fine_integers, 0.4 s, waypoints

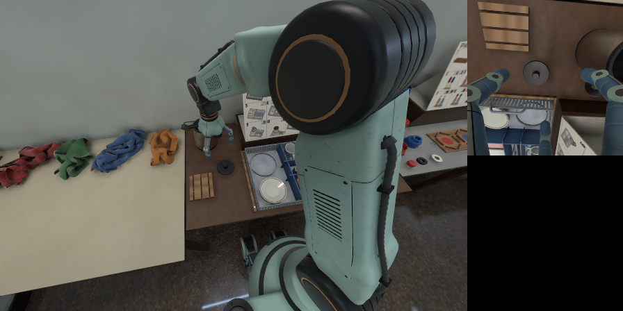R 436 216 183, 0 0 -100, 90 -43 0, 111, tips 0 -64 147, 55 32 147, -55 32 147. Base. Head -9 58. Camera 42 199 698, 53 -8 -85, -16 -99 0
43632,21617,18310,-26556,-16780,-17,11129,0,-6352,14695,5497,3169,14678,-5528,3218,14673,0,0,0,-1585,10071

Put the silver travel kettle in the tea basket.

58885,26437,18357,-26556,-16780,-18,11095,0,-6371,14691,5517,3157,14636,-5497,3215,14648,-16,-1,0,-1579,10071
